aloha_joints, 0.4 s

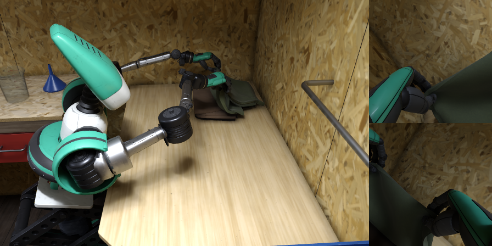R joints 122 -6 -96 68 -146 60 -95, 691 213 140, 55 18 -82, 80 16 58, 1, tips 22 43 123, 23 61 126, 4 58 125, -13 52 122, -27 55 109. L joints 96 73 -66 79 109 -25 -22, 733 422 140, 62 -20 -76, -75 16 -65, 0, tips 17 -44 122, 16 -60 126, 5 -57 125, -12 -53 122, -27 -54 109. Torso joints 104. Base. Camera 211 -956 773, 21 81 -54, 97 -26 -2
[1.669, 1.271, -1.152, 1.382, 1.902, -0.437, -0.388, 0.00, 0.017, -0.044, 0.122, 0.016, -0.060, 0.126, 0.005, -0.057, 0.125, -0.012, -0.053, 0.122, -0.027, -0.054, 0.109, 2.125, -0.109, -1.668, 1.190, -2.550, 1.050, -1.658, 0.02, 0.022, 0.043, 0.123, 0.023, 0.061, 0.126, 0.004, 0.058, 0.125, -0.013, 0.052, 0.122, -0.027, 0.055, 0.109, 0.104, 0.000, 0.000, 0.000]

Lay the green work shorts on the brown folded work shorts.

[1.628, 1.330, -1.151, 1.446, 1.924, -0.409, -0.396, 0.00, 0.020, -0.071, 0.108, 0.020, -0.039, 0.117, 0.005, -0.047, 0.120, -0.013, -0.052, 0.122, -0.027, -0.054, 0.109, 2.118, -0.120, -1.682, 1.240, -2.576, 1.123, -1.596, 0.00, 0.020, 0.071, 0.108, 0.020, 0.040, 0.117, 0.005, 0.049, 0.121, -0.013, 0.053, 0.122, -0.027, 0.055, 0.109, 0.104, 0.000, 0.000, 0.000]
